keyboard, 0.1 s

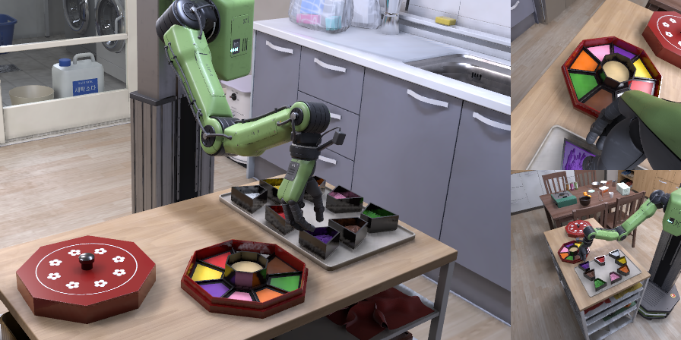R 160 705 1387, 46 89 8, -72 42 -55, 16, tips 15 31 125, 24 62 125, 6 63 125, -10 40 66. Base. Camera 788, 2 39 92, 100 -5 0

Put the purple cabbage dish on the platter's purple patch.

> f9 s1
